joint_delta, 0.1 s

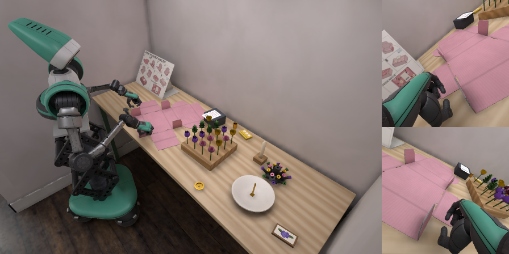R joints -9 37 -15 133 16 -71 40, 381 -175 53, 1 14 -99, 100 -1 1, 7, tips 17 31 107, 18 63 108, 6 43 74, -9 40 66, -21 39 59. L joints -5 37 -19 131 15 -72 40, 388 158 52, 0 -13 -99, -100 2 -1, 6, tips 17 -32 107, 18 -62 108, 7 -43 74, -10 -40 66, -22 -39 60. Torso joints 314. Base. Camera 201 -1302 1026, 31 70 -64, 91 -41 -1

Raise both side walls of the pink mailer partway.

R519539538461543506461499t500500499i500500500m500500499r500500499l500500500 L525542531462543504464499t500500499i500500500m500500500r500500500l500500499 B500500500
